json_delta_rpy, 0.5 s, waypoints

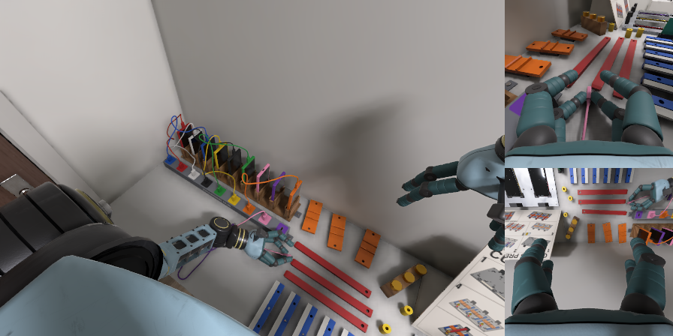R 453 -110 427, 0 0 -100, 0 100 0, 112, tips 19 -66 131, 19 66 131, -19 66 131, -19 -66 131. L 390 109 34, 40 -86 -32, -91 -42 0, 29, tips 19 23 131, 19 -23 131, -19 -9 131, -19 9 131. Base. Camera 116 44 773, 52 36 -78, 57 -82 0

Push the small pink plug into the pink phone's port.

{"right": {"position": {"x": -0.3, "y": 0.8, "z": 0.2}}, "left": {"position": {"x": -6.2, "y": 16.5, "z": 91.8}, "rotation": {"roll": 15.6, "pitch": 6.1, "yaw": -16.8}, "thumb": {"thumb_x": 0.0, "thumb_y": 0.1, "thumb_z": 0.0}, "index": {"index_x": 0.0, "index_y": -0.2, "index_z": 0.0}, "middle": {"middle_x": 0.0, "middle_y": 11.3, "middle_z": -4.7}, "ring": {"ring_x": 0.0, "ring_y": -11.6, "ring_z": -4.7}}}
